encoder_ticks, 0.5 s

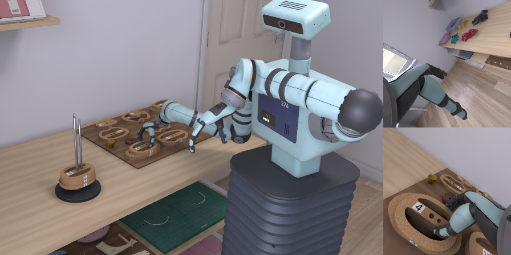R joints -13 14 42 116 35 -85 69, 274 -572 798, 25 7 -97, 29 -96 0, 48, tips 12 8 105, 18 70 105, 4 68 105. L joints 116 69 -79 126 113 -99 116, 431 118 1155, 0 0 -100, -100 0 0, 81, tips 13 10 103, 18 -89 104, 3 -90 105. Torso joints 258. Base. Camera 1005 941 1668, -48 -76 -42, -86 51 6
1905,2206,2520,3363,2449,1078,2835,48,12,8,105,18,70,105,4,68,105,3369,2829,1153,3486,3329,925,3362,81,13,10,103,18,-89,104,3,-90,105,258,0,0,2048

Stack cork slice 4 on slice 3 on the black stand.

1951,2232,2549,3435,2520,913,2897,33,13,30,102,17,57,104,4,61,104,3369,2829,1153,3485,3328,925,3362,81,13,10,103,18,-89,104,3,-90,105,258,0,0,2048
